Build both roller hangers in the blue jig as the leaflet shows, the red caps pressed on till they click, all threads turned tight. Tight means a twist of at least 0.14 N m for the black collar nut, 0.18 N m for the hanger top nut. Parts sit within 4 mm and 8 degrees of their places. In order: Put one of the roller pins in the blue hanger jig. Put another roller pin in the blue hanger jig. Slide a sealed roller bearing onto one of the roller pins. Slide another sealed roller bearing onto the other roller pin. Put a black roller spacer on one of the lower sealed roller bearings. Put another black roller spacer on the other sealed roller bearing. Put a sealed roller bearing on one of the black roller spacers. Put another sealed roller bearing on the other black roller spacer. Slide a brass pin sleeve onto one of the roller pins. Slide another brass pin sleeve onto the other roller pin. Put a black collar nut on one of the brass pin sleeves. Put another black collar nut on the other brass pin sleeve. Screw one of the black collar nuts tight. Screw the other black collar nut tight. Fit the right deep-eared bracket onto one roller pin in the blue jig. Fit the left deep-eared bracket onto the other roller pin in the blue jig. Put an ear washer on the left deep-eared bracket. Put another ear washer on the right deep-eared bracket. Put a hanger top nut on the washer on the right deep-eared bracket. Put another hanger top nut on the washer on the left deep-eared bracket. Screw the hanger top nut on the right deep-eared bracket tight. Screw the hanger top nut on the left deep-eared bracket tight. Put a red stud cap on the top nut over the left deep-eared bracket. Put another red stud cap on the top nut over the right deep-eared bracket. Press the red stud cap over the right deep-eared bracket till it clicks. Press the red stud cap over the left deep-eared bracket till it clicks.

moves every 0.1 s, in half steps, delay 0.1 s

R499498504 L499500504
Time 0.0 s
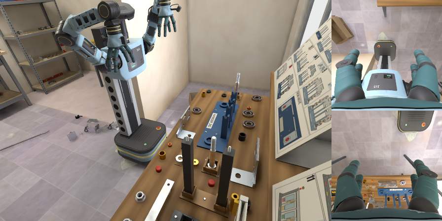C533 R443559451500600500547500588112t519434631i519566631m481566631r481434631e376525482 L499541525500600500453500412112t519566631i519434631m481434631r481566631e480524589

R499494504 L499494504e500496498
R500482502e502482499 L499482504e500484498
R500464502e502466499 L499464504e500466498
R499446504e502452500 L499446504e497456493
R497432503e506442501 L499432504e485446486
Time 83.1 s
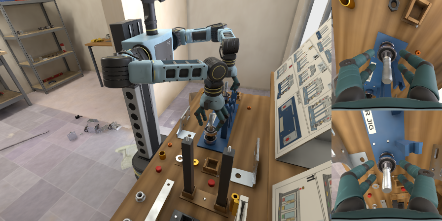C533 R534604386500600500580499440051t518466631i519533631m481533631r481467631e458541378 L568605453500600500599500488051t519534631i519467631m481466631r481534631e574550530

R449410488500514502500 L482410523500508500500
R403442474500528502500 L461426546500520500500
R363474460500544500500 L435456575500538500500
R342496455500554500500 L416482598502552500500
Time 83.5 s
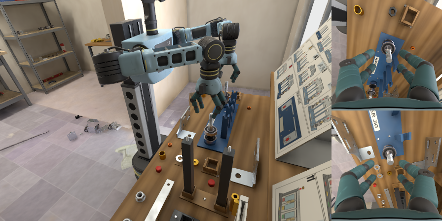C533 R528589384500600500576500435051t518466631i519533631m481533631r481467631e451539379 L566590456500600499599500484051t519534631i519467631m481466631r481534631e574544532

R334516453501564502500 L407514610502564500500
R338534454501568502500 L408540612502572500500
R347560459501570502500e379614560 L419572602501576502500
R361586462500570502500e382586575 L431598587503576503500
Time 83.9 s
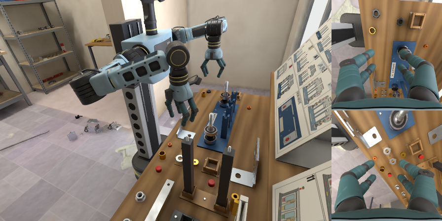C533 R502589377502600500551500414051t518466631i519533631m481533631r481467631e428557382 L552590472501600499589499454051t519534631i519467631m481466631r481534631e576544545

R386608470499562504500e394546576 L448612564503568503500
R413620476499554504500e419518565 L463616543503556503500
R446610485499540504500e446504545 L478598524501540502500
R469590493499528504500e471504526 L489576514500526500500
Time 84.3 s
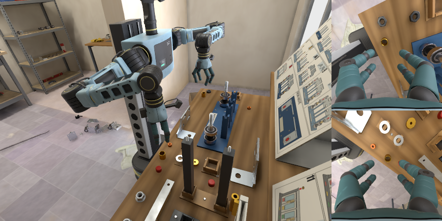C533 R484603372502600501522501402051t518466631i519533631m481533631r481467631e411568394 L544604483500600500567500426051t519534631i519467631m481466631r481534631e577553552

R486558499498516501500e487502513 L494548507500516500500
R493528503
hold
R497502503
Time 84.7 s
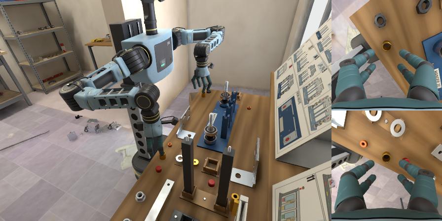C533 R479617370500600501506501400051t518466631i519533631m481533631r481467631e408568397 L542616485500600501555501417051t519534631i519467631m481466631r481534631e577557552

hold
hold
R500512502t500505500i500495500m500495501r500505501 L500514502498498500500t500495501i500505500m500505500r500495500
R499526504500500502500 L501528504
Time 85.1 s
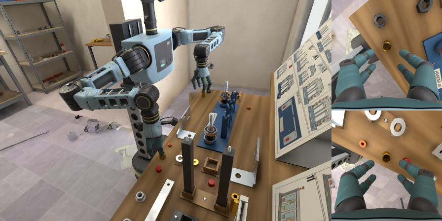C533 R479618370500600500505500400050t518467631i519533631m481533631r481467631e407568397 L542617485500600501555501416051t519533631i519467631m481466631r481533631e577557552

R499540504r500505500 L501544504m500505500
R499546504t500506499i500490498m500491498r500509498 L501548504t500494499i500510498m500510498r500490498
R497542503t500501500i500499500m500499500r500501500 L500544502t500499500i500501500m500502500r500499500
R497530503 L500534502
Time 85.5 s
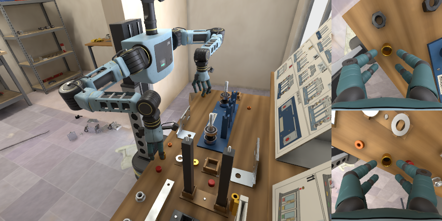C533 R479624370499600500505500400036t518473631i519526631m481526631r481474631e407568397 L542624485500600500555500417036t519527631i519474631m481474631r481526631e577560553

R498518501 L500520502
Lm500498500
Rm500501500
hold
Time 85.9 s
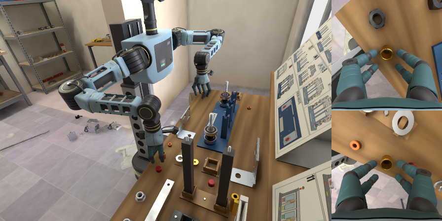C533 R479627370499600500505500400039t518472631i519528631m481528631r481472631e407567397 L542627485500600500555500417040t519528631i519472631m481472631r481528631e577562552

hold
Rt500510500i500490500m500494500r500506500 Lt500494500i500506500m500510500r500494500
hold
Rt500506500i500494500r500506500 Lt500494500i500506500m500505500r500494500
Rt500503500i500496500m500494500r500506500 Lt500494500i500506500m500504500r500494500
Ri500498499m500498499r500502499 Lt500498499i500502499r500498499
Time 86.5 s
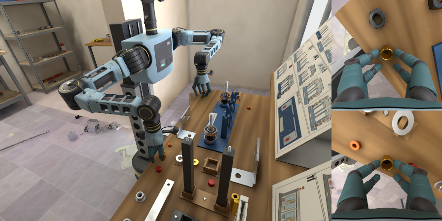C533 R479627370499600500505500400024t518480631i519521631m481524631r481477631e407567397 L542627485500600500555500417030t519523631i519477631m481480631r481524631e577562552

Rt500508497i500488496m500489496r500510496 Lt500493498i500511497m500511497r500489497
Rt500514495i500480492m500482493r500518493 Lt500488495i500518493m500518493r500482493
Rt500514494i500479491m500482493r500518493 Lt500486495i500522491m500521491r500480492
R499484504t500513495i500480492m500489496r500511496 L499488504i500519492m500513494r500487494
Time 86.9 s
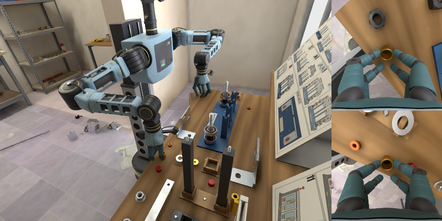C533 R479627370499600500505500400020t518483631i519519631m481513628r481487628e407567397 L542627485500600500555500417021t519518631i519481631m481489629r481513629e577562552

R499460504t500510497i500483494m500499500r500501500e500508502 L499470504t500489496i500518493m500505498r500495498
R513432507t500508498i500486496m500502502r500498502e508502492 L501442496500506500500t500491498i500515495m500502500r500498500
R536404514t500506499i500489497m500505502r500496502e529494472 L507416487500516500500t500492498i500513496m500500501r500500501
R568390526t500505499i500491498m500506502r500494502e553476449 L520398468500534500500t500493499i500511497m500499501r500501501
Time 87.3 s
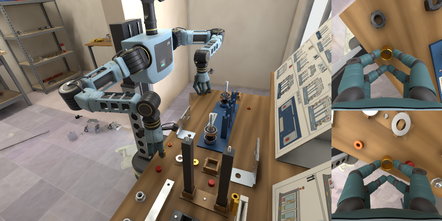C533 R479624371500600500505500400020t518483631i519519631m481507626r481493627e407568397 L542625485500600500555500417020t519518630i519481631m481495626r481507627e577561553

R600386538t500504499i500493498m500507502r500493502e582456429 L534388442500556500500t500494498i500509497m500498501r500502501
R623388547t500503499i500494498m500506502r500493502e611438421 L547384421500578500500t500496499i500507498m500496501r500504501
R638392552i500495499m500505502 L552384407500592500500t500497499i500505499m500495502r500506502
R639398555t500502499i500496499m500504501r500496501 L553390405500594500500t500498500i500504499m500494502r500506502
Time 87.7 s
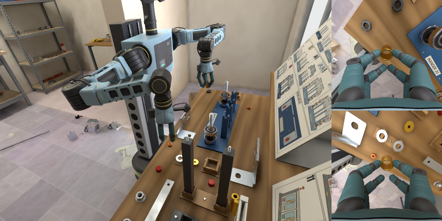C533 R493605375500600500505500400021t518482631i519519631m481514629r481486629e419562387 L547606477500600500531500405021t519518631i519481631m481492628r481510628e577553547

R635404554t500503499i500494498m500502500r500499500 L549398411498584501500i500504499r500505501
R620416550t500504499i500493498m500499500r500501500 L540414423498568501500t500499500i500503499m500496501r500504501
R595434541t500506498i500489496m500495498r500505498 L532432442498546500500
R565456529501500496500t500508498i500488496m500493498r500507498 L521456462499528498500
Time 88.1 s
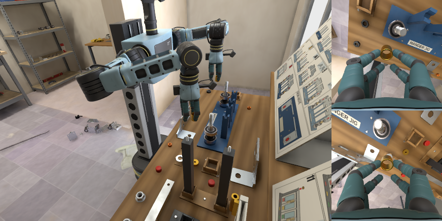C533 R515589382499600500505500400021t518482631i519519631m481517630r481484630e441549378 L555589461499600500483500401023t519519632i519480631m481487630r481516630e575546535

R535476516m500495498r500505498 L511474480499514498500
R514488509t500507498i500489497m500498500r500502500 Lt500497499i500504499m500501500r500499500
Rt500505498i500491497m500501500r500498500 L500496500t500496499i500506499m500502500r500498500
Ri500493498m500504501r500496501
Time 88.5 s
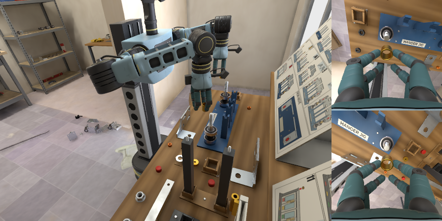C533 R523584386500600500505500400020t518482631i519519631m481511628r481489628e449544378 L558584456499600500471500404023t519519632i519480631m481486630r481517630e573544530

Rt500503499i500494498m500505501r500495501
Li500505499
Rt500505498i500491497m500499500r500501500 Lt500498499i500504499m500499500r500501500
Rt500508498i500487496m500495499r500505499 Lm500498500
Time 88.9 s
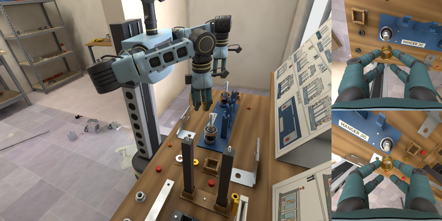C533 R524584386500600500505500400021t518482631i519519631m481515629r481485629e449544378 L558584456500600500471500404022t519519631i519480632m481488630r481515630e573544530

Rt500509497i500486495m500493498r500507498 Li500503499r500502500
hold
Rt500507498i500488496m500499500r500501500 Lt500497499i500505498m500501500r500499500
R501500502t500505498i500491497m500504501r500496501 L501500502t500495499i500508497m500504499r500496499
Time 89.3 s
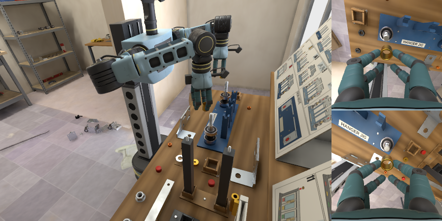C533 R524584386500600500506500400020t518483631i519519631m481510628r481490628e449544378 L558584456500600500471500404023t519519631i519480632m481486630r481517630e573544530

R514508503t500504499i500493498m500506502r500494502 L515508499i500509497m500505498r500495498
R528516504t500503499i500494498m500506502r500494502 L530514495m500504499r500496499
R532522505t500504499i500493498m500503501r500497501 L534520494i500507498m500501500r500499500
R528524504t500505499i500491498m500499500r500501500 L528522496t500496499i500505499m500498501r500502501
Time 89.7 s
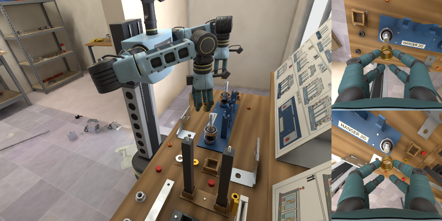C533 R525585386500600500505500400021t518482631i519519631m481514629r481486629e451544378 L560585455500600500471500404022t519519631i519481631m481490629r481513629e573544530

R516522504t500506498i500490497m500497499r500503499 L515522499t500497499i500504499m500497501r500503501
R505522503t500507498 L506522501m500497501r500503501
R501530504t500506498 L501530502t500498500i500504499m500497501r500503501
R499540504i500491497m500501500r500499500 L500542502i500503499
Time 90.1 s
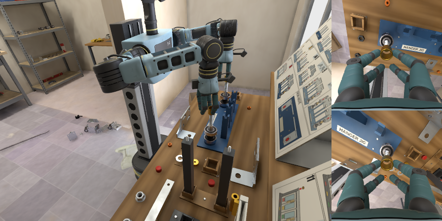C533 R529589386500600500505500400020t518482631i519519631m481513629r481487629e453544377 L564589454500600500471500404022t519519631i519480631m481488630r481515630e573546530

R499554504t500505499i500492498e498506500 L500554502
R500562502t500504499i500493498m500502501r500498501 L500562502m500498500
R498564501 L499564504r500501500
R497562503 L497564503t500498499i500503499
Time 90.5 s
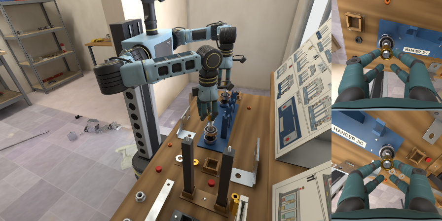C533 R529596386500600500505500400021t518482631i519519631m481514629r481487629e453546377 L564595454500600500471500404023t519519632i519480631m481486630r481516631e574550530

R497552503m500501500r500499500 L497554503r500501500
R499540504t500504499i500494498m500501500r500499500 L497540503
R499524504m500502500r500498500 L500524502m500501500
Lt500497499i500506498m500503499r500498499
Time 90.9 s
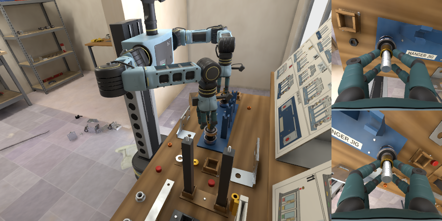C533 R529607386500600500505500400021t518482631i519519631m481515630r481485630e453548377 L564606454500600500471500404023t519519631i519480631m481485630r481517631e574554530

Ri500493498m500501500r500500501 Lt500496499i500507498m500504499r500497499
Rt500505498i500491497m500498499r500502499 Lr500497499
Rt500506498i500490497m500496499r500504499 L499498504
Li500506499
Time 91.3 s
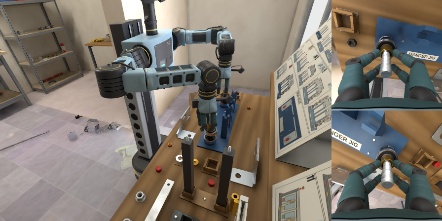C533 R529608386500600500505500400021t518482631i519519631m481516630r481484630e453548377 L564608454500600500471500404022t519518631i519480631m481488630r481515630e574555530

Rt500503499i500495498m500499500r500501500 Lt500498499i500503499m500499500
Rt500499500i500501500m500502501r500498501 Lt500500499i500500499m500499500r500501500
Rt500497500i500502500m500505501r500495501 Lt500502500i500498500m500497500r500503500
Rt500496500i500504500m500507501r500493501 Lt500504500i500496500m500495500r500505500
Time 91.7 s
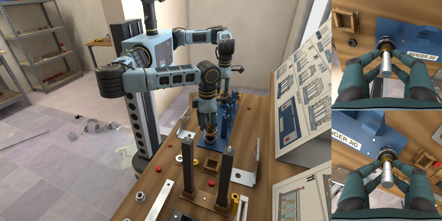C533 R529608386500600500505500400022t518482631i519520631m481514629r481487629e453548377 L564608454500600500471500404023t519519631i519480631m481488630r481514630e574555530

Rt500490500i500509500m500511501r500489501 Lt500510500i500490500m500487501r500511501
Rt500492500i500507500r500490501 Lt500508500i500493500m500488501r500510501
Rt500495500m500507501r500492501 Li500496500m500490501r500508501
Rm500504501
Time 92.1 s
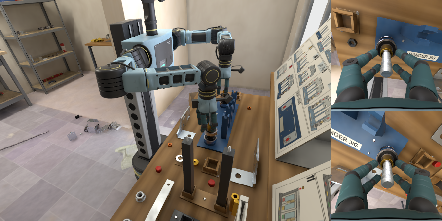C533 R529608386500600500505500400037t518473631i519527632m481523630r481477631e453548377 L564607454500600500471500404039t519527631i519472631m481478630r481523630e574555530

R500488502m500503500 L500488502
R500470502m500502500 L500468502m500498500r500502500
R500446502r500499500 L500442502
R500422502 L497416503
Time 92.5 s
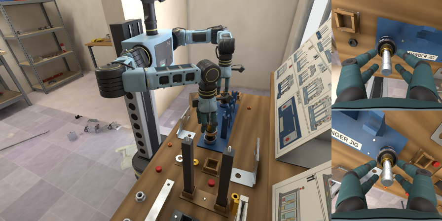C533 R529607386500600500505500400040t518472631i519528631m481527631r481473631e453548377 L564607454500600500471500404041t519528631i519472631m481473631r481527631e574554530

R500408508 L487410513500496500500
R502398517 L468422532500486500500e500460516
R510410545500498502500 L442456554500470500500e506472536
R521432587 L416500577500452500500
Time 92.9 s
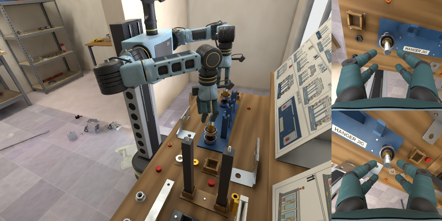C533 R529593387501600500505500400040t518472631i519528631m481528631r481472631e453545377 L562593456500600500473500404041t519528631i519472631m481472631r481528631e574548531

R530466620500496502500 L406548589500436502500
R536500638e574468515 L407588589500426502500
R532534627e572478517 L421612574501426502500
R524568600502498500500e561496512 L440624554501432502500
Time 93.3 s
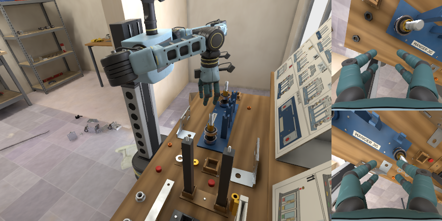C533 R534585403500600499507499400040t518472631i519528631m481528631r481472631e462539379 L549597468501600499504499400041t519528631i519472631m481472631r481528631e576548540

R513580567e544512506 L461618534501446502500
R506576536e528516502 L478596517500462502500
R500556516 L488566509500478502500
R498532508
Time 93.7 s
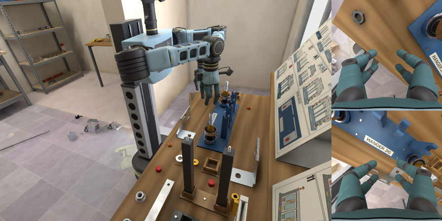C533 R538596415499600500508500400040t518472631i519528631m481528631r481472631e470539380 L542616475500600500536500407041t519528631i519472631m481472631r481528631e577556543

L497514503500496500500
hold
hold
hold
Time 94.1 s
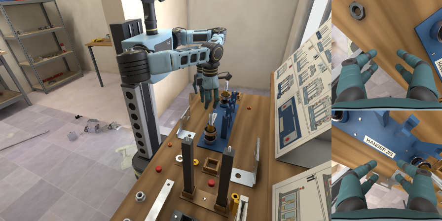C533 R538601416500600500508500400040t518472631i519528631m481528631r481472631e471540380 L541620476500600500541500409041t519528631i519472631m481472631r481528631e577558543

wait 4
L498500500
hold
hold
L500498502
hold
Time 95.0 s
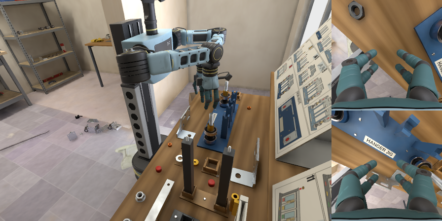C533 R538601416500600500508500400040t518472631i519528631m481528631r481472631e471540380 L541621475500600500541500409041t519528631i519472631m481472631r481528631e577558543

B500501500
B500510500
B500525499
B500539499
B501547499
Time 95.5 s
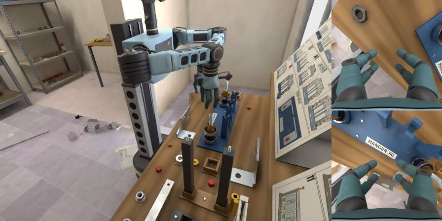C533 R538601418500600501508501400040t518472631i519528631m481528631r481472631e473540384 L542620477500600500541500409041t519528631i519472631m481472631r481528631e579558547

B501546499
B500537499
B500521499
hold
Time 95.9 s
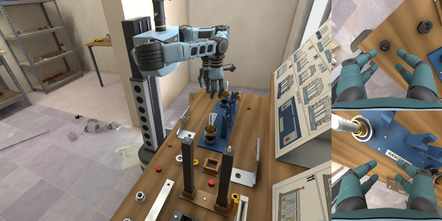C533 R548600437499600500508500400040t518472631i519528631m481528631r481472631e481540401 L552620496500600499540499409041t519528631i519472631m481472631r481528631e588558564

hold
hold
hold
hold
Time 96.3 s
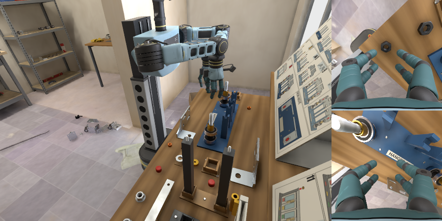C533 R549601438500600501507501400040t518472631i519528631m481528631r481472631e482540402 L552620497500600500540500408041t519528631i519472631m481472631r481528631e589558564

hold
hold
hold
L496512499
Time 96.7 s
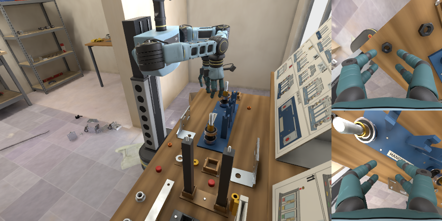C533 R549601438500600500508500400040t518472631i519528631m481528631r481472631e482540402 L553620498500600500540500408041t519528631i519472631m481472631r481528631e589558565

L494524499
L494536499
L496540499
L498536500
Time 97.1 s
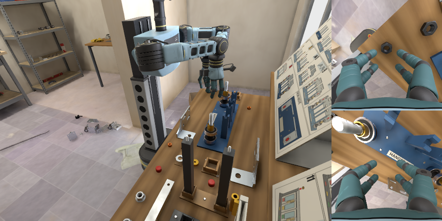C533 R549601438500600500507500400040t518472631i519528631m481528631r481472631e482540402 L552624497500600500540500408041t519528631i519472631m481472631r481528631e588560564

L498528500
hold
L498508501
hold
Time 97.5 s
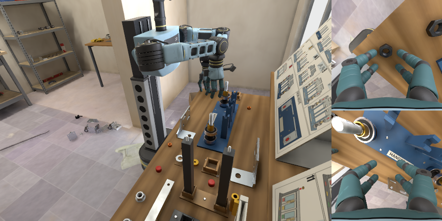C533 R549601438500600500507500400040t518472631i519528631m481528631r481472631e482540402 L552629497500600500540500408041t519528631i519472631m481472631r481528631e588562563

hold
hold
L501498504500498500500t500494500i500506500m500505500r500494500
L503498507t500497499i500504499m500504499r500496499
Lt500488497i500519495m500518495r500482495
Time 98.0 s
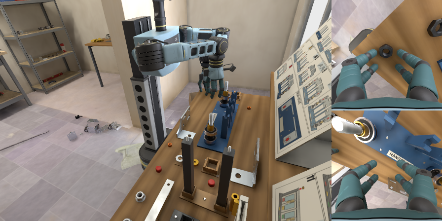C533 R549601438500600500507500400040t518472631i519528631m481528631r481472631e482540402 L552629497500600500540500409038t519527631i519473631m481473631r481527631e588563563

Lt500495500i500505500m500504500r500496500
Li500503501m500502501r500498501
Lt500501501i500501501m500498502r500502502
Lt500489496i500519493m500516494r500483494
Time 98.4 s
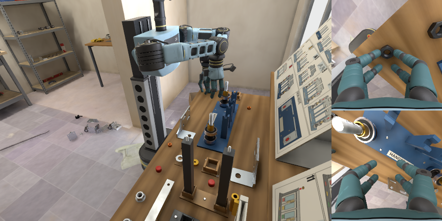C533 R549601438500600500507500400040t518472631i519528631m481528631r481472631e482540402 L552629497500600500541500409025t519521631i519480631m481481630r481519630e588563564

Lt500479490i500533482m500531484r500468483
Lt500476488i500536478m500533480r500467480
Lt500477490i500534481m500521488r500480488
Lt499480492i500531483m500517491r500484491
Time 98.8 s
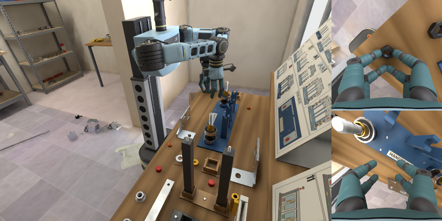C533 R549601438500600500507500400040t518472631i519528631m481528631r481472631e482540402 L552629497500600500541500409020t519519629i519482630m481495625r481505625e588563564

R497498503 Lt499482493i500529485m500514493r500486493
R491500512 Lt500483494i500528487m500513494r500487494
R480502524 L500496502t500484495i500526488m500511495r500488495
R468506540 L499478504t500485495i500525489m500510495r500490495
